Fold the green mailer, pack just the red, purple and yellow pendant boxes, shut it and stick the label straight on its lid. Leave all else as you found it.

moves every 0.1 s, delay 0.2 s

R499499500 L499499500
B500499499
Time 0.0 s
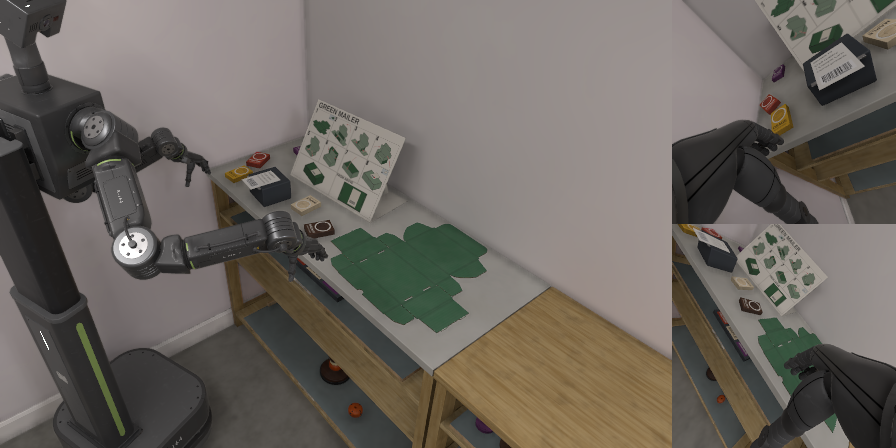C536 R481715502500600500553500584080t513490603i518589604m503590605r489590602l476588586e398676467 L382737643500600500447500415081t513510603i518411604m503410605r489410602l476412586e302713595

B500495498
B501489497
B501483495
B501478492
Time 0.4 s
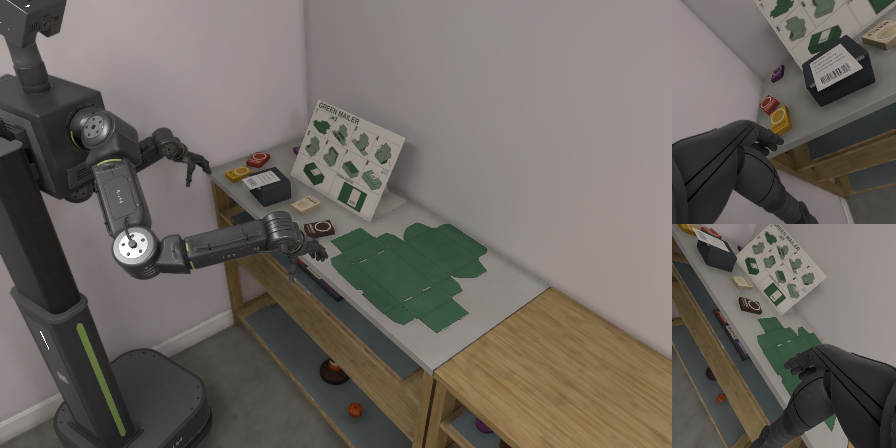C536 R482714501500600500554500584080t513490603i518589604m503590605r489590602l476588586e399676467 L383737643500600500446500416081t513510603i518411604m503410605r489410602l476412586e303713595

B501473490
B501468489
B501463488
B501459486
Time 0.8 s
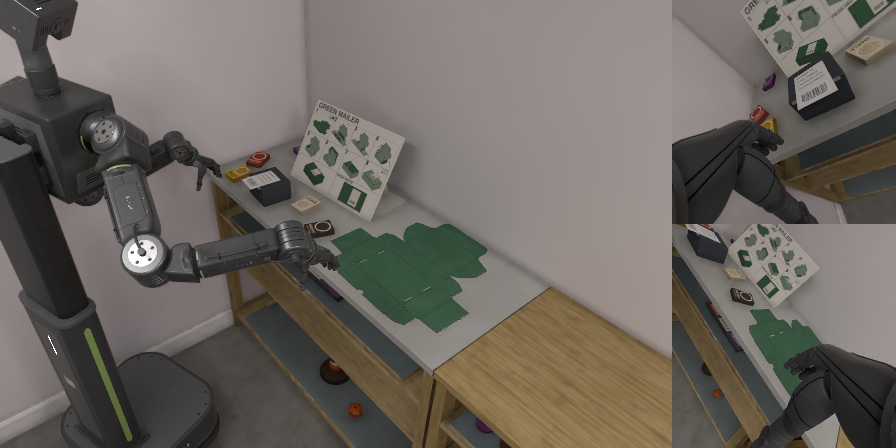C536 R490714492500600500556500583080t513490603i518589604m503590605r489590602l476588586e405676461 L395737636500600500444500417081t513510603i518411604m503410605r489410602l476412586e312713591

B502455484
B502451483
B502448483
B501446482
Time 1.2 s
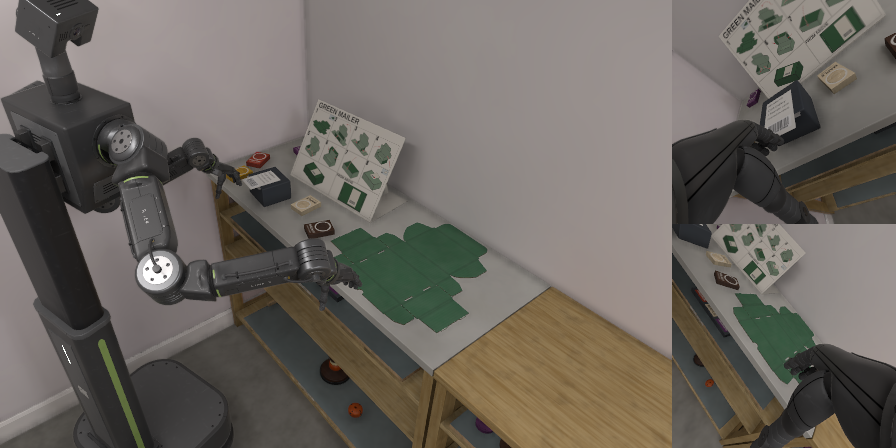C536 R503714475500600500559500580080t513490603i518589604m503590605r489590602l476588586e417676448 L414737623500600500441500420081t513510603i518411604m503410605r489410602l476412586e329713582

B501444480
B502441480
B502440480
L499500500 B502439479
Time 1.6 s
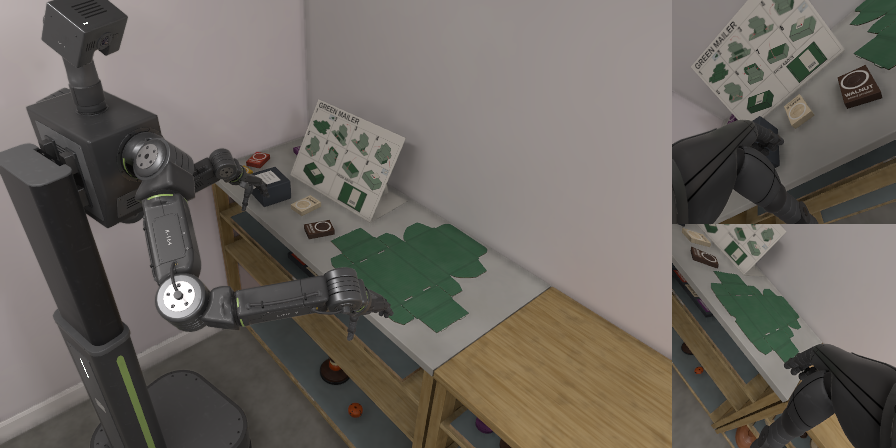C536 R519714452500600500564500577080t513490603i518589604m503590605r489590602l476588586e431676431 L439737605500600500436500423081t513510603i518411604m503410605r489410602l476412586e351713569

B501439479
B502439479
B502441480
B502442480
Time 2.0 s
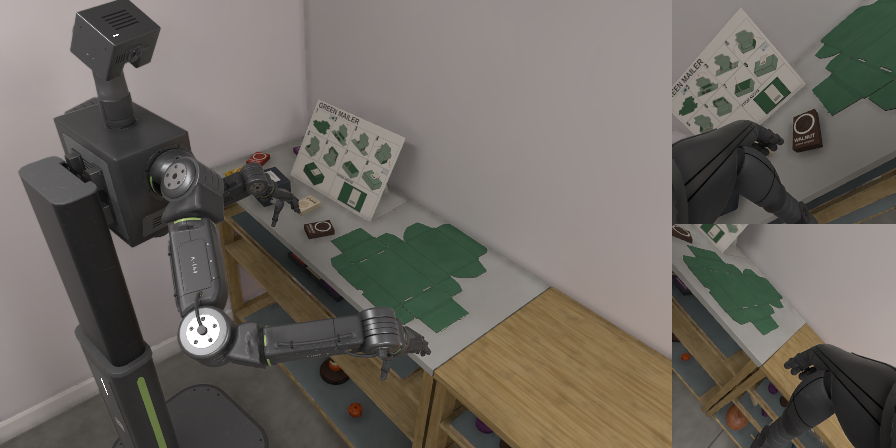C536 R536715426500600500568500573080t513490603i518589604m503590605r489590602l476588586e446676410 L465737583500600500432500427081t513510603i518411604m503410605r489410602l476412586e375713553

B501443480
B501445481
B502448482
B502452483
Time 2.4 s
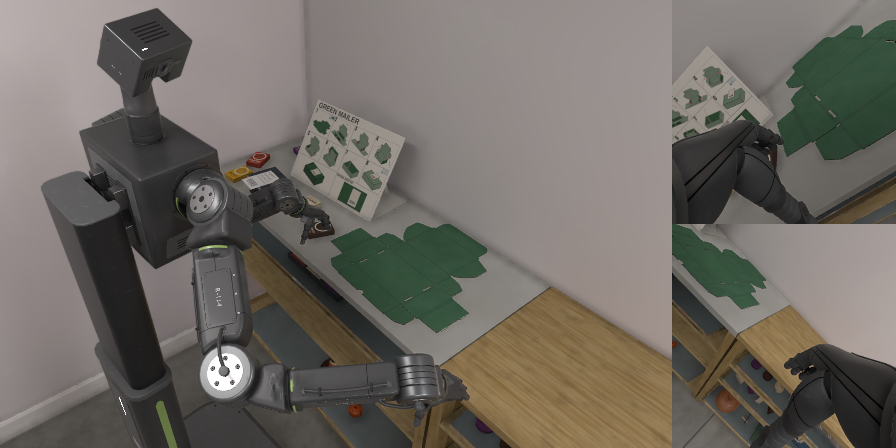C536 R550714400500600500573500569080t513490603i518589604m503590605r489590602l476588586e459676389 L489737561500600500427500431081t513510603i518411604m503410605r489410602l476412586e397713537

B501455485
B501459486
B501463488
B501468489
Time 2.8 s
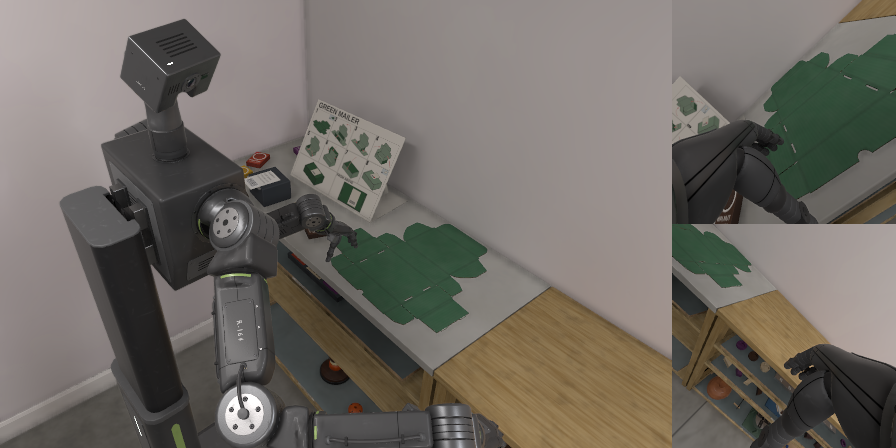C536 R560715378500600500576500565080t513490603i518589604m503590605r489590602l476588586e469676371 L507737542500600500424500435081t513510603i518411604m503410605r489410602l476412586e414713522

B501473491
B501478492
B501483494
B501489496
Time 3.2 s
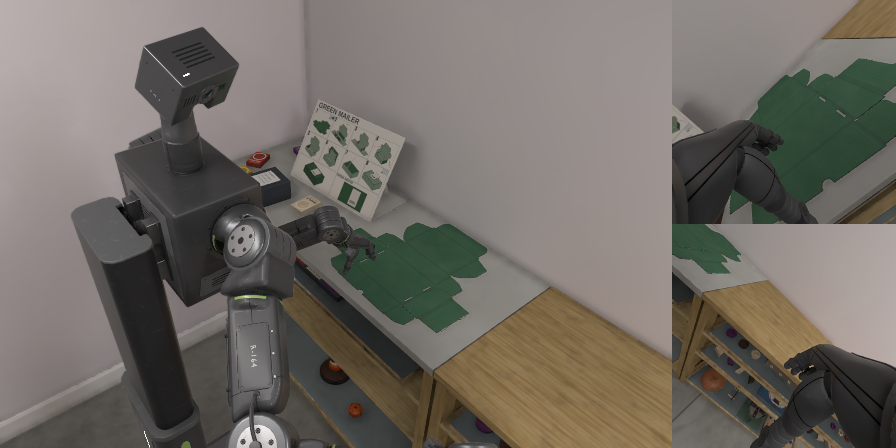C536 R566715363500600500578500563080t513490603i518589604m503590605r489590602l476588586e476676359 L518737529500600500422500437081t513510603i518411604m503410605r489410602l476412586e426713511

B501495498
hold
hold
hold
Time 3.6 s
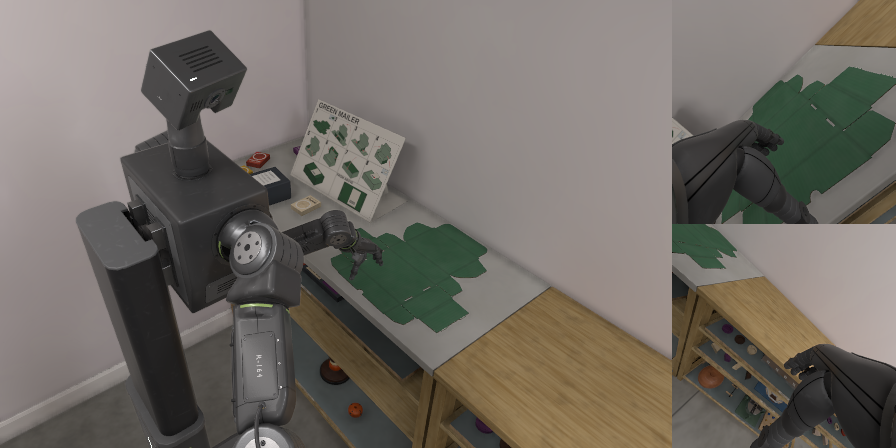C536 R568715359500600500579500562080t513490603i518589604m503590605r489590602l476588586e478676354 L522737525500600500421500438081t513510603i518411604m503410605r489410602l476412586e430713507

hold
R499500499
hold
hold
